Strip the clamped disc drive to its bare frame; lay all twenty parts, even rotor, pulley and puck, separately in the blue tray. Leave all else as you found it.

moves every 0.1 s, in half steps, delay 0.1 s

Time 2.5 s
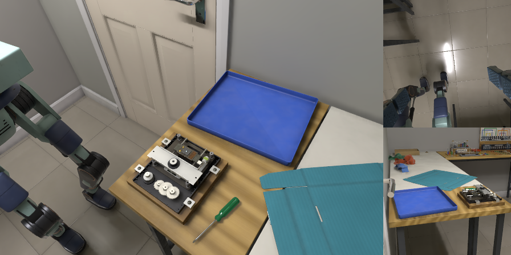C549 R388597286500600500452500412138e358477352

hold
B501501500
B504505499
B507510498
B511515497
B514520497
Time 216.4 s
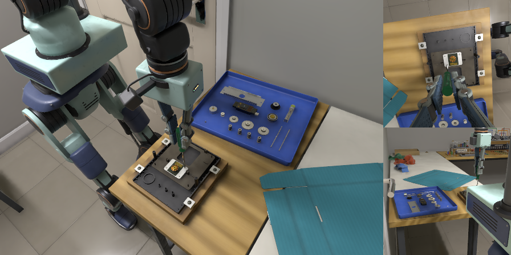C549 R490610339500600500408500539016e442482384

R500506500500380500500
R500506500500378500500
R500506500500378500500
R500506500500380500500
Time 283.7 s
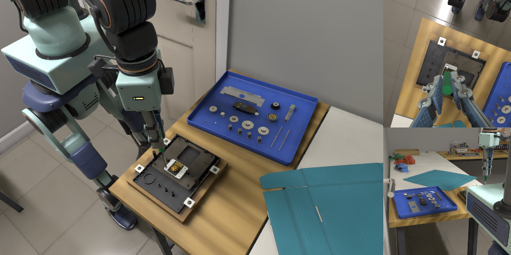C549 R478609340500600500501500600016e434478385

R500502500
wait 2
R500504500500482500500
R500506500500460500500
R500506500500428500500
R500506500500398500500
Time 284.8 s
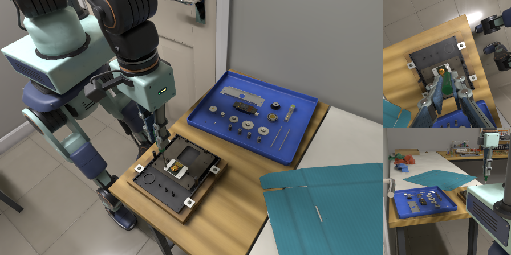C549 R478609339500600499420500560016e430478381

R500506502502378500500
R500506502500380500500
R500506500500382502500e479506474
R500506500500382502500
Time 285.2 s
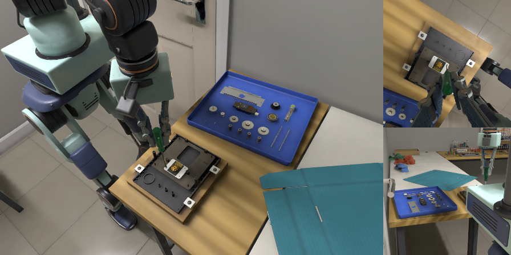C549 R478609340500600500403500474016e426479377

R498506500502380500500
R498506500500380500500
R500506500500380500500e475512471
R500506500500382502500
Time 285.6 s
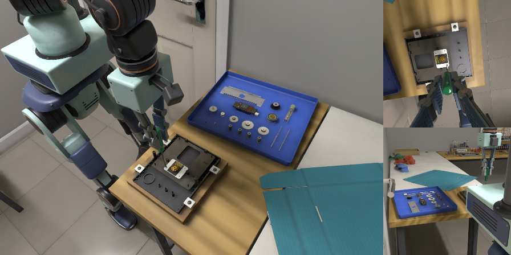C549 R478609340500600500459500409016e421480373

R500506500500378502500
R500506500500380500500e471518464
R498506500502378500500
R498506500502380500500
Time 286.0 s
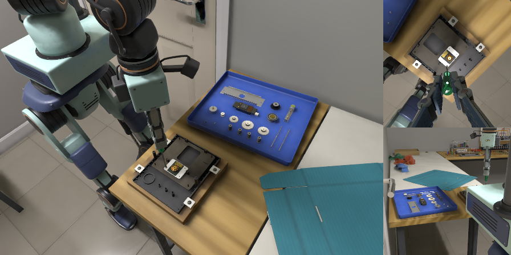C549 R478609340500600499545499411016e416483366

R500506500500382502500
R500506500500380502500e469530458
R498506500502380501500
R498504500502388500500
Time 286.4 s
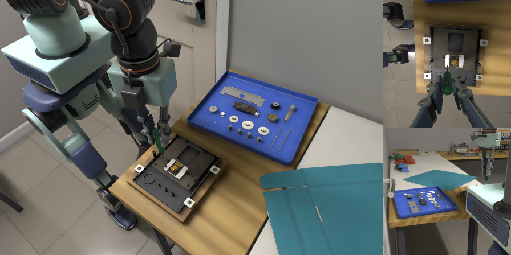C549 R478609340500600500598500478016e410488359

R498498500500430500500
R500492500500480500500
R500490500500544500500
R500494500500594500500e521476528
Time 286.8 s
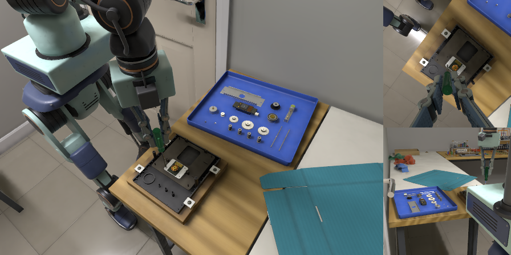C549 R478609340500600500596500529016e405491355

R500498500500616500500
R500500500500620500500
R502500500500618500500
R502500500500618500500
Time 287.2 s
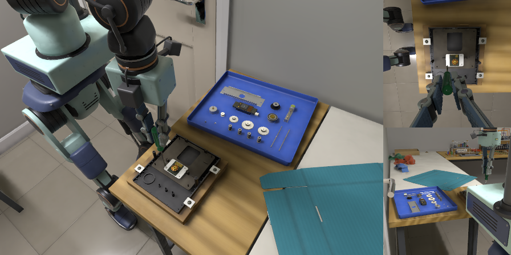C549 R478608340500600500588500452016e411486362

R500500500500618500500
R500498500500620500500e524486529
R500498500500618500500
R500500498500620500500
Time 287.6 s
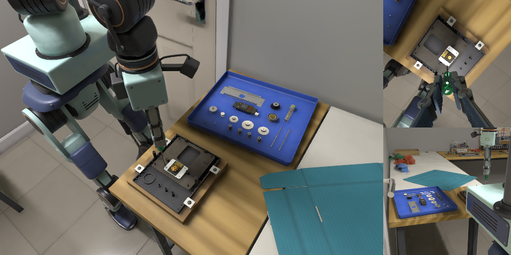C549 R478608340500600500519500402016e417482369

R500500500500620500500
R500500500498620500500
R500500500498620500500e519492520
R500500500500618498500
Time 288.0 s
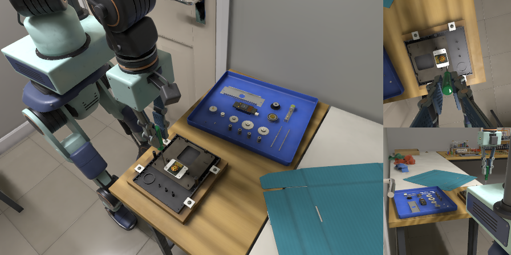C549 R478608340500600500434500425016e423480375

R500500500500620498500
R500500500500618500500
R500500500500618500500
R500502500500620498500
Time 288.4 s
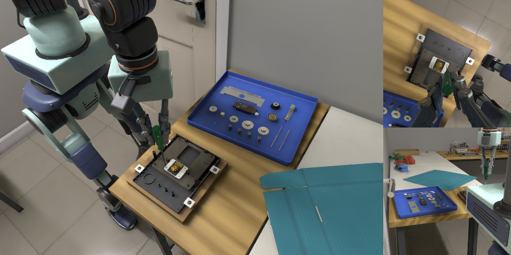C549 R478608340500600500400500504016e427478379

R500502500500618498500
R498502500500618500500e513500509
R498500500502618500500
R500500500502612500500
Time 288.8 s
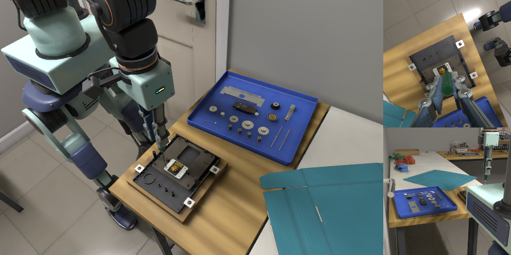C549 R478608339500600500440500580016e430478382

R500500500500570500500
R500500500498526500500
hold
hold
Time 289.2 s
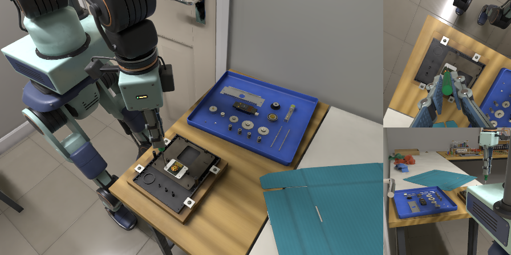C549 R478608339500600500491500600016e432478384

R500502500500512500500
R500504500500522500500
R500506500500516500500
R500506500
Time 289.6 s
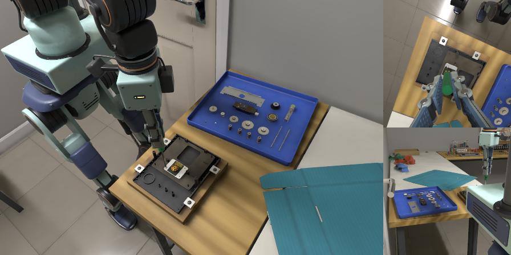C549 R478609339500600500499500600016e433478385

R500504500
hold
hold
R500502500
hold
R500502502
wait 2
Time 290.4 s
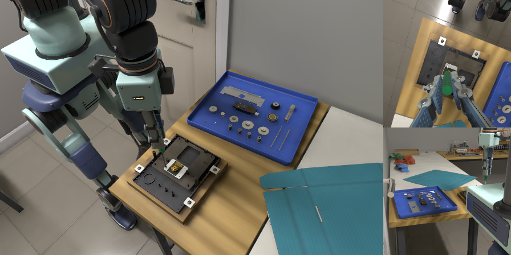C549 R478609339500600499501501600016e433478385

R500504500502500500500
hold
hold
hold
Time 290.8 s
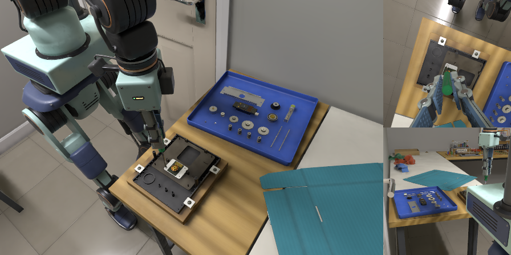C549 R478609339500600500502500600016e433478384

hold
R500502502
hold
R503502503
R502502501
R500502500
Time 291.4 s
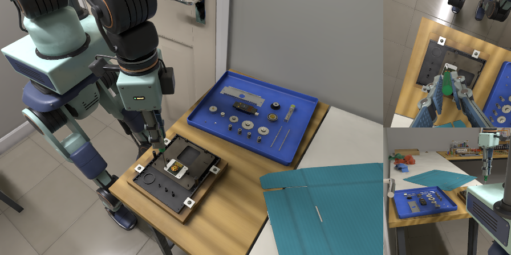C549 R478609340500600500502500600016e433478384

hold
hold
hold
R500504500500482500500
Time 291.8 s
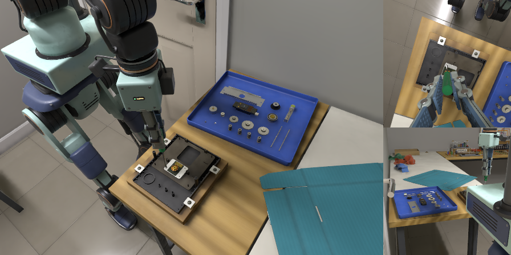C549 R478609340500600500501500600016e433478384

R500506500500460500500
R500506500500428500500
R500506500500396502500
R500506500500382502500
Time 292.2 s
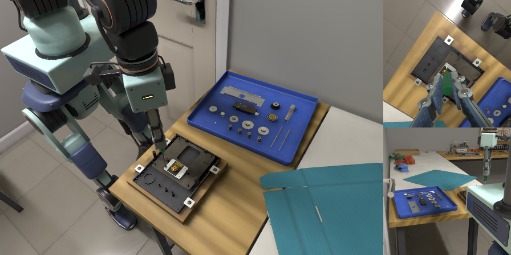C549 R478609340500600500463500593016e432478383

R500506500500380500500e479506474
R500506500500378500500
R500506500500380500500
R502506500500380502500
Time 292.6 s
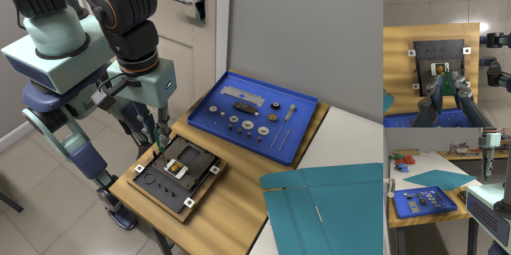C549 R478609340500600500405500530016e428479379

R500506500500380502500
R500506500500378500500e477508473
R500506500502378500500
R500506500502380500500
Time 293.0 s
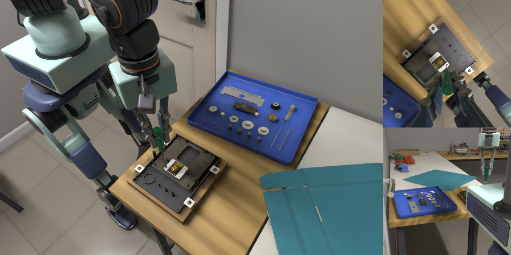C549 R478609340500600499417499445016e424479375

R500506500500380500500
R500506502500378500500
R500506500500378500500e471516466
R500506500502380500500
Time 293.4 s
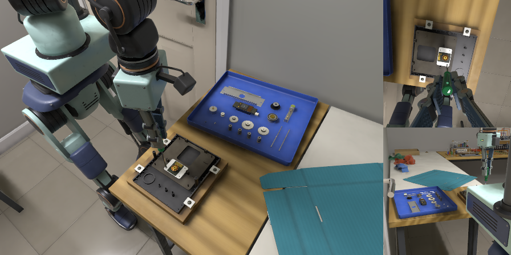C549 R478609340500600499490499400016e420481371

R498506500502380500500
R500506500502380501500
R500506500500382502500e469526458
R498506500500378502500
